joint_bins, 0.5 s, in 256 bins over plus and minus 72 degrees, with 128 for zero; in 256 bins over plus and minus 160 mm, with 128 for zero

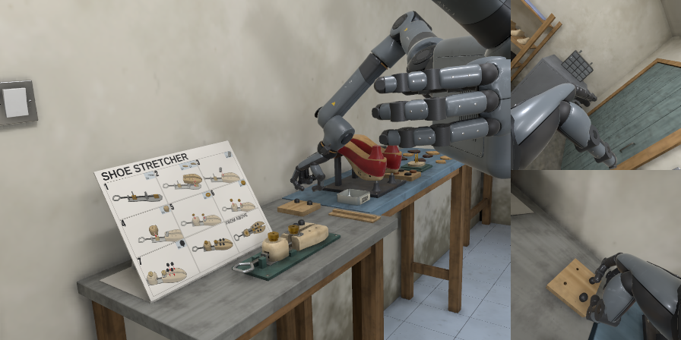R joints 53 122 -101 109 -132 18 -101, 345 -574 60, 1 0 -100, 80 -60 1, 12, tips 17 27 107, 26 67 109, 6 43 75, -13 40 66. L joints 131 20 108 144 -45 -112 -36, 375 424 430, 88 -48 -5, -48 -88 1, 96, tips 17 13 122, 29 -106 123, 6 -107 125, -18 -107 121. Torso joints 693. Base. Camera 532 894 465, -1 -98 -22, -100 3 -6

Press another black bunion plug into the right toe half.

131 115 120 125 99 134 159 31 128 128 128 128 128 128 128 128 128 128 128 128 128 128 128 128 128 128 128 255 128 128 128 128 128 128 128 128 128 128 128 128 128 128 128 128
